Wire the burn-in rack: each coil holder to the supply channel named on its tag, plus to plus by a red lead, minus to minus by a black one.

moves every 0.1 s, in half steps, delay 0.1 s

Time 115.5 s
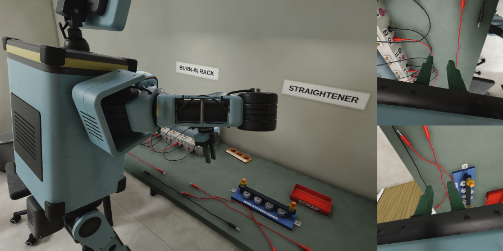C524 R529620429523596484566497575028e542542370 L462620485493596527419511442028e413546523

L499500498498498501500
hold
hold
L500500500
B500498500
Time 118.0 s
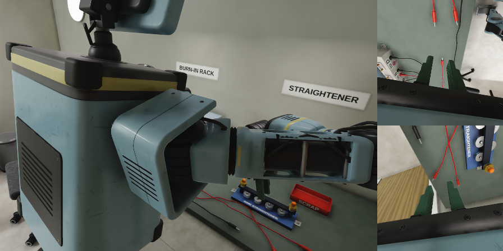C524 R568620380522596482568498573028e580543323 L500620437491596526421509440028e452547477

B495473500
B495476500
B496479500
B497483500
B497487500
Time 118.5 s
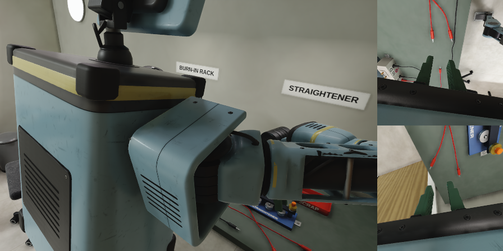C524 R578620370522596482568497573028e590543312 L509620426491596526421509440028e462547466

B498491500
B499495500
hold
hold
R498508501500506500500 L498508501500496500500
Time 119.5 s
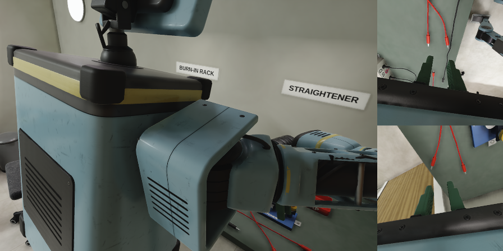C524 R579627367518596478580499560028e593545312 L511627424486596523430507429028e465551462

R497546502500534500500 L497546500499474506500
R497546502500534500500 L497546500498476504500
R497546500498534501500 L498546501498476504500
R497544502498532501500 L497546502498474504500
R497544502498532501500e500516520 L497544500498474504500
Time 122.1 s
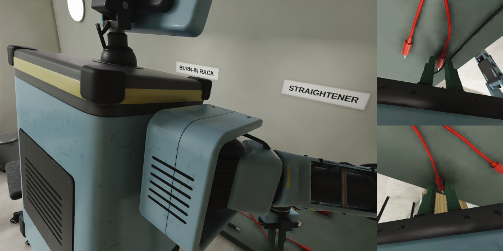C524 R579658363503595469599500511020e593560320 L505660427467594512464500407020e465574458

R500512500 L503504508
R500512500 L501508504
R500510500 L500508500
R500508500 L500508500
L500506500
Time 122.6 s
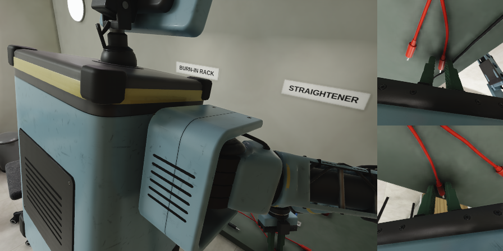C524 R579661363503595469599500511020e592562321 L506661428467594512464500407020e465575457

R500502500
R500502500500500500480 L500502500500500500480
hold
R500502500 L501502502
hold
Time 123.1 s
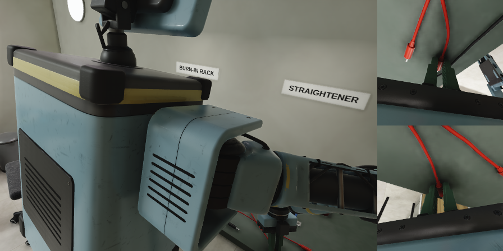C524 R579662363503595469599500511011e592562321 L506662428467594512464500407011e465575457

hold
hold
R501490502502494499500 L500490503502504499500
R498476504502486499500 L499476506502510499500
R494454509500480500500 L499454506500516497500
R490438513500472500500e504464499 L496438508502522496500
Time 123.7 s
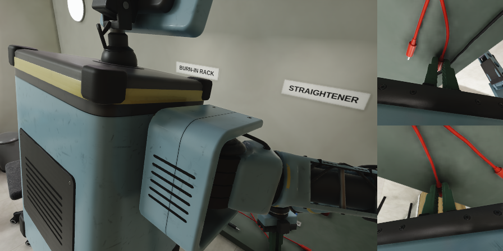C524 R579659363505595470599500516010e593561321 L506659428468594514461501408010e465573458

R487426523502468499500 L497426515502526496500
R483418531502466499500 L497420520501528494500
R480414540502464499500 L498416527501526494500
R476416551500464500500 L497416532502528496500
R475428562500466500500 L499428538502528496500
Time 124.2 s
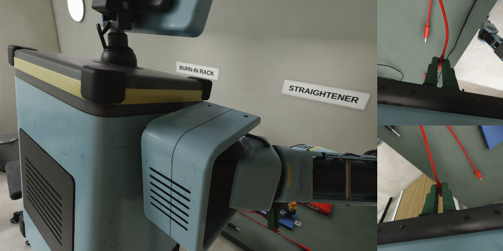C524 R575639371515596475589498545010e593551322 L505639433478595522440504420010e460558466

R473440573503466500500e492464562 L500442546502526496500
R472452585503466500500 L501454554501526494500
R469462594503464500500 L503462560501528494500
R467468598503464500500 L503468563502528496500
R470466599502464499500 L503466563502528493500e455468520
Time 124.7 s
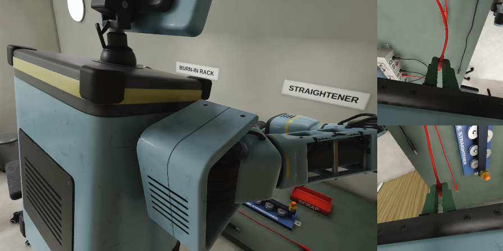C524 R567623392522596482569497572010e591543339 L505623446489596527421508439010e450546472

R470468596502466499500 L503468563502528493500e453470518
R467468598503466500500 L503468563502528493500
R467468598503464500500 L502468562501528494500
R468468597504464499500 L503466560502528496500
R470470593504466499500 L504468558504526495500
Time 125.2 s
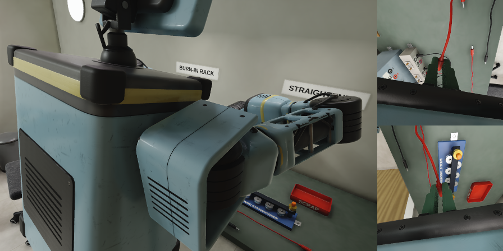C524 R558614419527596492541496591010e582539361 L506614464502595530408514462010e437539477

R472472585503470500500 L503472553502524493500
R477478565503478500500 L502478542502518496500
R486486541503484500500 L501486527502512499500
R495492519 L501492512
hold
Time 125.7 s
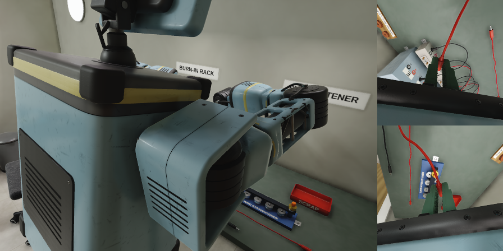C524 R551607439528596501517494598010e572538373 L506608477512595530403518481010e427537479

hold
R500502500
hold
B500502500
B501506500
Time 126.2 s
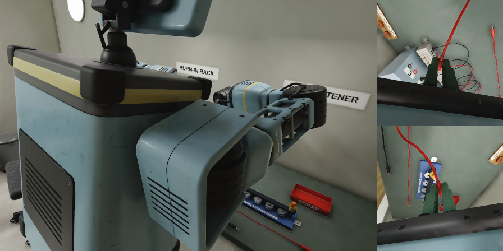C524 R551607440528596502516493598010e572538373 L506607477512595530403518482010e427537479

B502511500
B503516500
B503520500
B504524500
B505527500
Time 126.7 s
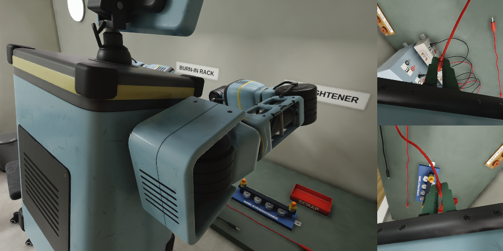C524 R547607445528596502516493598010e568538378 L502607482512595530403518482010e423537484

B505530500
B505533500
B506535501
B506536501
B506536500
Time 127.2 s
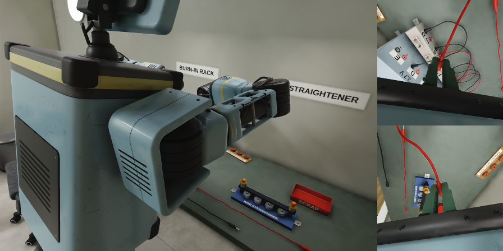C524 R535607458528596502516493598010e556538392 L490607495512595530403518481010e411537497

B506536500
B506536500
B506535500
B505534500
B505531500
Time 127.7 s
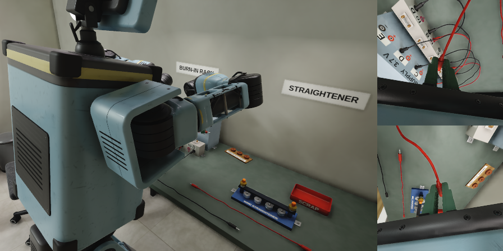C524 R521607474528596502516493598010e543538407 L476607510512595530403518481010e397537513

B505529500
B504526500
B504522501
B503518501
B502514500
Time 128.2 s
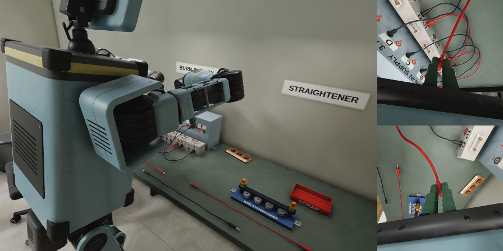C524 R511607485528596502516493598010e532538418 L466607522512595530403518481010e387537524

B501510500
hold
L502500499
hold
hold
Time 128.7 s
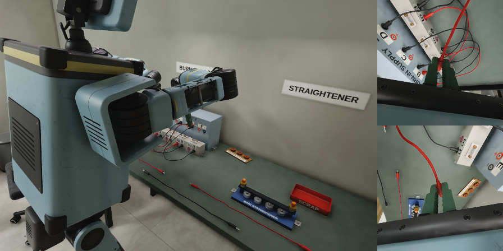C524 R508607489528596502516493598010e529538422 L463607525512595530403518481010e384537527

hold
hold
R492508506500494500500 L509508506500504500500
R485516514500488500500 L523516510500510497500
R477528523502478499500 L536528518502518496500
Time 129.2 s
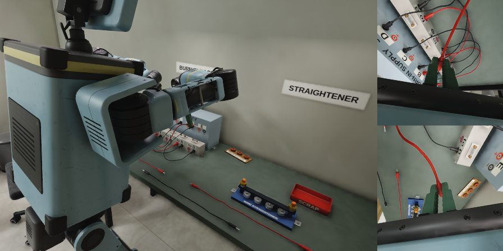C524 R507608489528596503514493599010e529538422 L464608526512595530403518482010e384537527

R467538530503470500500 L547536525502524496500
R455544534503464498500 L552542528502520499500
R451548535505458494500 L556544530503516500500
R456554531508452491500 L553542530502510503500
R464562525509448488500 L549540528502506509500
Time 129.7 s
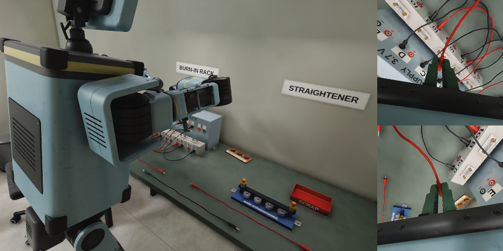C524 R502619497522597508494493600010e525546427 L475617530531592525405529514010e385545528

R473570518509448483500 L545536523500502510500
R497572515507456487500 L542534508502514506500
R508578514503462498500 L533530507502528496500
R508578514503464500500 L530526507502530493500
R507572512503464500500 L529526508502530493500
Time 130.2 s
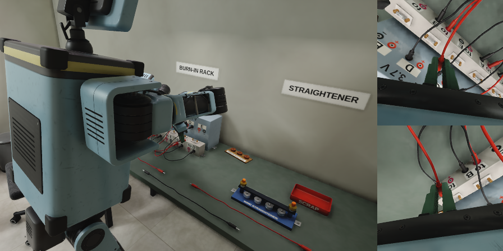C524 R498639502522595523453490588010e523556429 L486627535534592521409527531010e394552525

R507564512503466500500 L532522509502528493500
R508554511502466499500 L532518509502528493500
R506540511502468499500 L527512509501526494500
R503526508503476500500 L520508507502518496500
R501516504503486500500 L514504505500512497500
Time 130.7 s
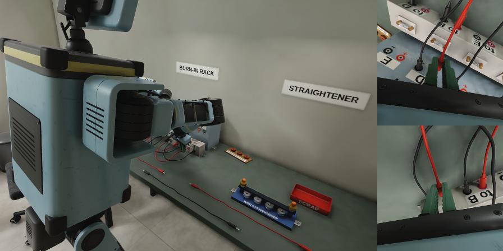C524 R500655505513594530427489567010e522566428 L495632537544589511422532554010e398558524

R501508502500494500500 L507502502
L501500502500502500500
R500500500500500500500
hold
R501500502 L500500500
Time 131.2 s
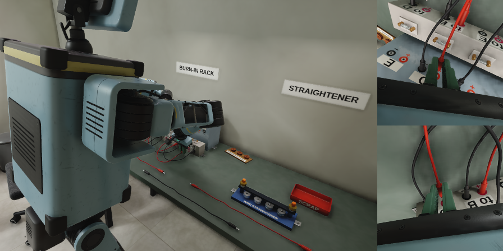C524 R500657506511594532422488562010e522567427 L497633538545589509426532559010e399560523

R504500505500498500500 L504500505
R507498510 L506500508
R510498513498498501500 L507500510501500502500
R508500514 L507500510
R507500512 L506500511
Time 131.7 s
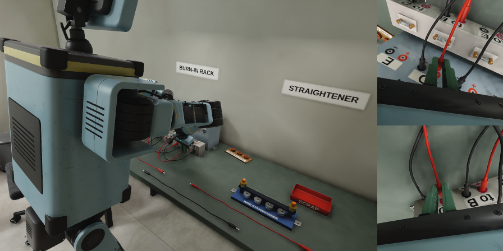C524 R502657508510594531422488561010e521567428 L498633540545589509426531559010e400560522

R506500511 L507500512498500501500
R510500513 L511500514
R513500517 L516500518
R521500527503500498500 L519502525503500498500
R528500537506498495500 L523502533506500495500
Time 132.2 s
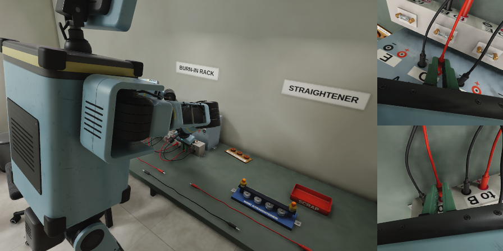C524 R504657510510595531422489561010e519568429 L500633542544590508425531559010e404562521

R527500535506498495500 L525502536506498495500
R529500538 L529502541505498494500
R530500540509500496500 L528502539
R526502538509500496500 L523502533
R518500527508500497500 L518502527
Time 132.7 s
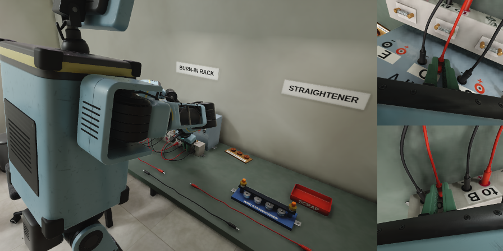C524 R505657512511595531421490561010e517570431 L501633544544589508426531560010e408564518

R509500516504498499500 L511502517505498496500
R503500508503498500500 L504502509503498498500
R498500501503500500500 L498502501500498497500
R497500500 L498502501
R497500500501500502500 L498502501
